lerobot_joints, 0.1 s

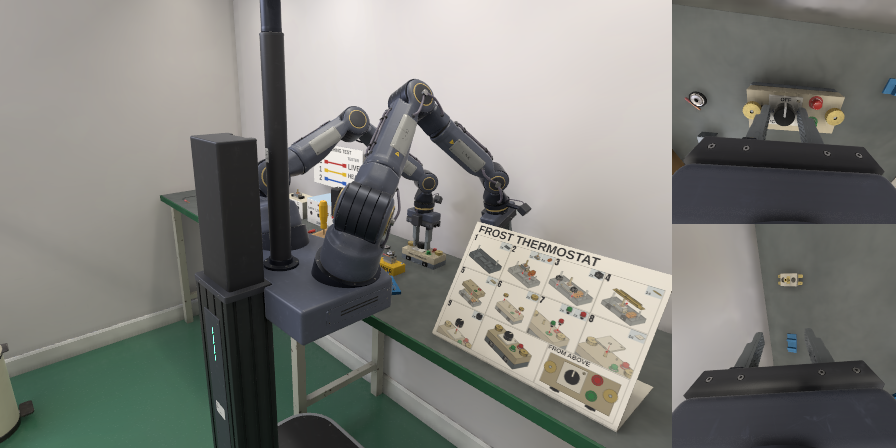R joints -34 60 -60 92 54 34 45, 588 -240 142, 34 -3 -94, -94 -2 -34, 58. L joints -10 68 7 68 -33 53 36, 577 50 59, 0 0 -100, 1 -100 0, 39. Torso joints 583. Base. Camera -572 -877 612, 60 73 -31, 77 -64 0
{"right_j1.pos": -33.8, "right_j2.pos": 59.6, "right_j3.pos": -59.7, "right_j4.pos": 92.4, "right_j5.pos": 54.2, "right_j6.pos": 33.6, "right_j7.pos": 45.3, "right_grip.pos": 53, "left_j1.pos": -10.1, "left_j2.pos": 68.3, "left_j3.pos": 6.6, "left_j4.pos": 68.1, "left_j5.pos": -32.8, "left_j6.pos": 53.3, "left_j7.pos": 35.7, "left_grip.pos": 35, "t1.pos": 583.0, "forward.pos": 0.0, "left.pos": 0.0, "turn_left.pos": 0.0}

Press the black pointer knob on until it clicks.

{"right_j1.pos": -33.7, "right_j2.pos": 59.6, "right_j3.pos": -59.7, "right_j4.pos": 92.4, "right_j5.pos": 54.2, "right_j6.pos": 33.6, "right_j7.pos": 45.2, "right_grip.pos": 53, "left_j1.pos": -10.3, "left_j2.pos": 67.5, "left_j3.pos": 6.7, "left_j4.pos": 68.3, "left_j5.pos": -32.6, "left_j6.pos": 54.0, "left_j7.pos": 35.6, "left_grip.pos": 40, "t1.pos": 583.1, "forward.pos": 0.0, "left.pos": -0.2, "turn_left.pos": 0.0}
